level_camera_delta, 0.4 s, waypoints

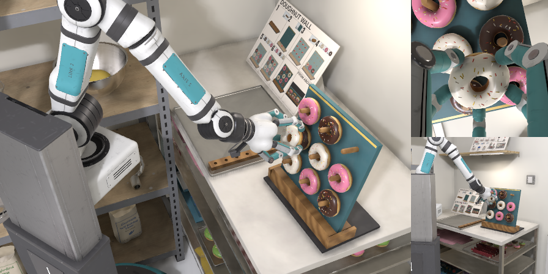R 196 881 992, 78 51 36, 31 -82 48, 68, tips 0 -41 147, 40 -13 146, 25 33 147, -26 34 147, -41 -13 147. Base. Camera 1146, -2 66 75, 100 3 0

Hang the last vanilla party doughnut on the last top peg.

R580455385500483473486t500502500i498501500m498497499r502498499l503501499
